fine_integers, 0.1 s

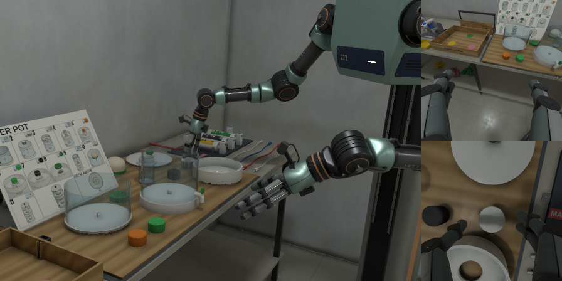R 494 -536 82, 22 -14 -97, -53 -85 0, 86, tips 0 -52 146, 12 51 147, -12 51 147. L 565 294 232, 71 -44 -55, -54 -84 -2, 126, tips 0 75 145, 12 -74 147, -12 -74 147. Base. Camera 921 1100 597, -29 -92 -27, -96 29 5
49414,-53599,8173,29264,-8399,3835,8612,0,-5249,14554,1152,5074,14700,-1151,5074,14700,56523,29401,23166,24567,-7317,13400,12610,0,7514,14544,1152,-7410,14652,-1151,-7410,14652,0,0,0

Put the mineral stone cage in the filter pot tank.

49406,-53649,7066,29262,-8387,3832,7798,0,-4449,14554,1152,4674,14700,-1151,4674,14700,56520,29407,23159,24560,-7318,13407,12610,0,7516,14544,1151,-7410,14652,-1152,-7410,14652,-3,5,0
